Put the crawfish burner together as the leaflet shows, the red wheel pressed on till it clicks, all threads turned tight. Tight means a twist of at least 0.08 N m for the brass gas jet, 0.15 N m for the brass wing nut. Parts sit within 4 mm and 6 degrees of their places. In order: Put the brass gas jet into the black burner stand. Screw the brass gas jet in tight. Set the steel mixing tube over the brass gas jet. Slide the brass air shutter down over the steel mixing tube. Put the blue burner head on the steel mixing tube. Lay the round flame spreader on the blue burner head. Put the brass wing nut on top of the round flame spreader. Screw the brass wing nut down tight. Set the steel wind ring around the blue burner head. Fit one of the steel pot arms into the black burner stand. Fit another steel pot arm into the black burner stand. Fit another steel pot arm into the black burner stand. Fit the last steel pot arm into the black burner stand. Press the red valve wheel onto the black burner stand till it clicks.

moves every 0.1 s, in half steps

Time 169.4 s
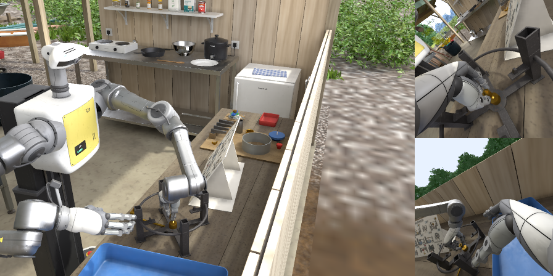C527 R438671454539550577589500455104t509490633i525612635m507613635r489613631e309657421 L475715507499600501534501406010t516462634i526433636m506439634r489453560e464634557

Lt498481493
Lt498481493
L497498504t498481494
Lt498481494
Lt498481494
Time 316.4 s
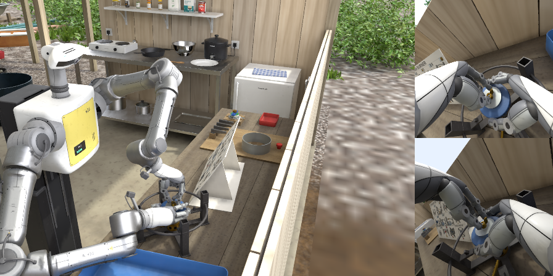C527 R474703507512539591599500487089t512510634i525613635m506618634r489613631e367690423 L477694506500600500403500477006t516464634i532436637m506446633r489453560e465596571

R497480504t500497499m501497501 L495432503t499505499i500492499m500490501r500501503
R498472502t499494499m501497501 L497434504t499508500i496490499m500486502r500503507
R500464502t499490499m500497501 L497458504t498510500i497491499m500484502r500503507
R499460504t498487500m500497500 L499484504t499508500i496494499m501487501r500502507
R497474504t498487500m500498500 Li497496500
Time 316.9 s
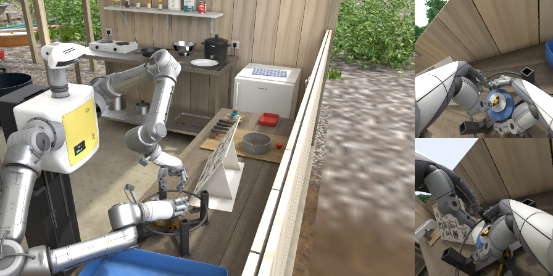C527 R474695506512539591599500487099t510497634i525613635m506614635r489614631e369685420 L477683507500600500403500477033t514475634i528425635m507427635r489456569e463589575

Rt498490499 Lt500501501i498498500m500496501r500500503
Lr500500502
L498498502
R499496504t500499500 Lt500499500
hold
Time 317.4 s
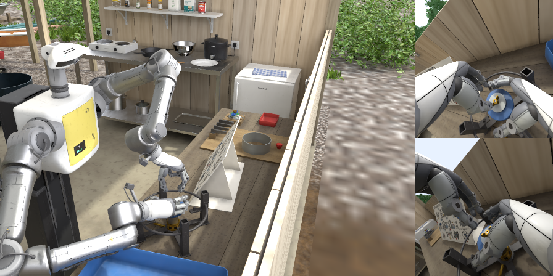C527 R473695507511539591599500488104t509489633i525613635m507613635r489613631e369684419 L477683507500600500403500477034t514475635i526424636m506424636r489456571e463589575

Lt500501500i500498501
R498500502 Lt499508501i500490502m500494501r500501505
Lt496521501i499479502m500482501r499499526
Lt495530499i499471499m500473501r498471554
Lt496527497i499474497m500472499r498441554
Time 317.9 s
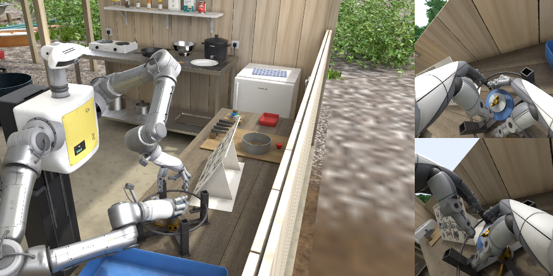C527 R473695506511539591599500488104t509490633i525613635m507613635r489613631e369684419 L477683507500600500403500477082t510499635i525398637m507402637r488446614e463589575

Lm500480498r500440532
Lr501461507
Lr501479498
Lt500501500
hold
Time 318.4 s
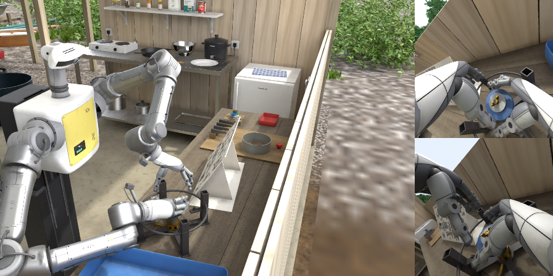C527 R473695506511539591599500488104t509490633i525613635m507613635r489613631e369684419 L477683507500600500403500477103t509510633i525387635m507388635r488387631e463589575

hold
R490474488498502500500 L496480524498498500500t501496501i500502501m500502500r500501500
R476452472498506500500 L494464550498494500500t501492501i500506501m500505500r500505500
R460442449496512499500 L490466582496488499500t502489501i500509501m500508501r500509500
R447444432496514501500 L488482606494484499500t502489500i500509499m500510500r500511500
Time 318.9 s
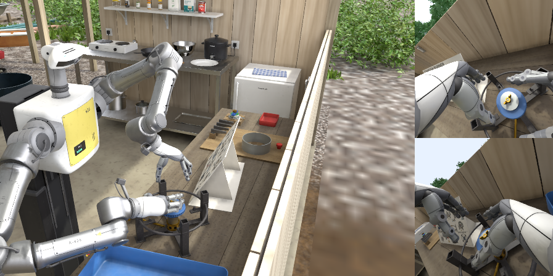C527 R468686498517541590598500481104t509490633i525613635m507613635r489613631e363675414 L476678518501600497404500471089t510501634i525396637m507394635r488393631e464583583

R440448421496514501500 L488496618494482499500t502489500i500505498m500511500r500511500
R441454417496516501500 L488504618496482499500t502490500i500505499m500511500r500510500
R441458417494516501500 L490508618496482497500t502489500i500507500m500511500r500510500e508484574
R439458417494516501500 L490510618496482497500t502489500i500510500m500511500r500511500e503486576
R439460417496516501500 L490510618496482497500t502489500i500511500m500511500r500511500e503492578
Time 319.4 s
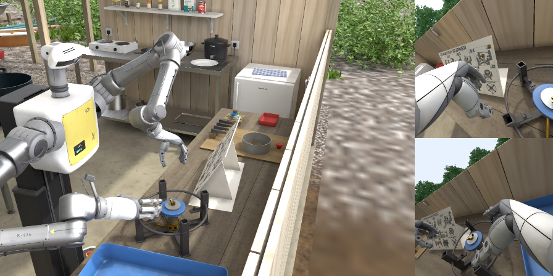C527 R452674475530546584594499467104t509490633i525613635m507613635r489613631e335655411 L474679549504600492410500456058t513484634i525408635m506411635r488410631e467578605

R441464417495516503500 L490510618496482497500t501491500i500511500m500511500r500511500e502496584
R443470419495514503500 L496510619496482497500t501491500i500511500m500511500r500511500e499500587
R446478424496514501500 L500512620498480498500t501492500i500511500m500511500r500511500e498504593
R458490438498512502500 L507512617498480498500t501493500i500511500m500505500r500505500e492506596
R469502456498508502500 L511512615496480497500t500498500i500505500m500505500r500505500e485508603
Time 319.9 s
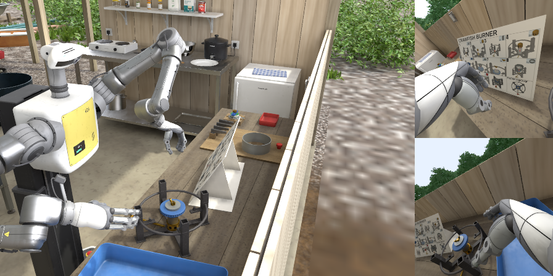C527 R440669456539550578590500455104t509490633i525613635m507613635r489613631e313652418 L475682579508599488419500442030t515472634i525425635m506426635r488425631e466578630

R482510475 L517510616497480495500t500498500i500505500e478512608
R491510490500502500500 L521510617497480495500t500498499e471518613
R496506499 L527512614497480495500t501487497i499508498m500504499e465522614
R498502502 L532512613497480495500t500499500i500501500m500500499e455524610
L538512610497480493500t500496499i500503499m500502499e450528605
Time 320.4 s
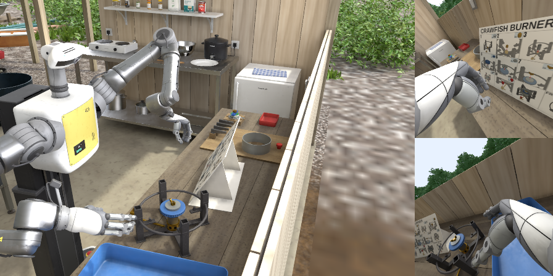C527 R438671454540550577589500454104t509490633i525613635m507613635r489613631e309655420 L482685608514598485430499429019t516466633i525431635m506430635r489427631e457583661

L545512607497480493500t499506502i500497501m500498501e445542606
L551510604497480493500m500499501e443550600
L556510603497482493500
L562510600497482493500e450546569
L565510596497480493500e461540552
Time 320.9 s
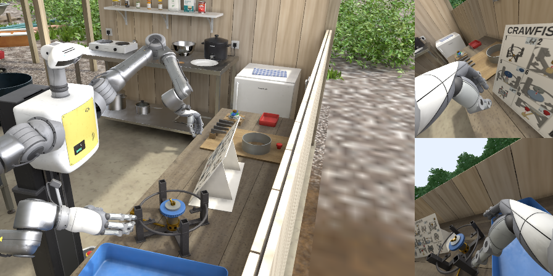C527 R438671454540550577589500454104t509490633i525613635m507613635r489613631e309655420 L498688635521597485443499418025t515470634i524429635m506429635r489427631e442594686

L570510591497480493500
L574510588499482494500
L579510582499482494500
L582508579499482494500
L587508576499484492500
